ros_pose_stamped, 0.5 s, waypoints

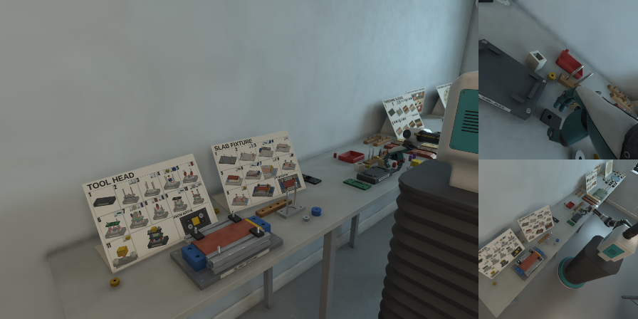R 468 -578 28, 1 0 -100, 100 -7 1, 40, tips 15 19 124, 24 75 125, 6 74 125, -10 40 66, -21 39 59. Base. Camera -234 986 664, 75 -57 -35, -62 -79 -4
pose: {position: {x: 0.4678, y: -0.5785, z: 0.0277}, orientation: {x: 0.733, y: 0.680, z: 0.007, w: 0.003}}
gripper: {position: 0.0405}
thumb: {thumb_x: 0.0148, thumb_y: 0.0189, thumb_z: 0.1244}
index: {index_x: 0.0237, index_y: 0.0745, index_z: 0.1254}
middle: {middle_x: 0.0062, middle_y: 0.0742, middle_z: 0.1253}
ring: {ring_x: -0.0096, ring_y: 0.0404, ring_z: 0.0657}
little: {little_x: -0.0215, little_y: 0.0395, little_z: 0.0593}
base: {forward: 0.0000, left: 0.0000, turn_left: 0.000}

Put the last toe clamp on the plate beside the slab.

pose: {position: {x: 0.4686, y: -0.5777, z: 0.0154}, orientation: {x: 0.733, y: 0.680, z: 0.007, w: 0.004}}
gripper: {position: 0.0404}
thumb: {thumb_x: 0.0149, thumb_y: 0.0189, thumb_z: 0.1244}
index: {index_x: 0.0232, index_y: 0.0747, index_z: 0.1254}
middle: {middle_x: 0.0062, middle_y: 0.0749, middle_z: 0.1253}
ring: {ring_x: -0.0098, ring_y: 0.0400, ring_z: 0.0661}
little: {little_x: -0.0210, little_y: 0.0388, little_z: 0.0594}
base: {forward: -0.0001, left: 0.0000, turn_left: 0.000}
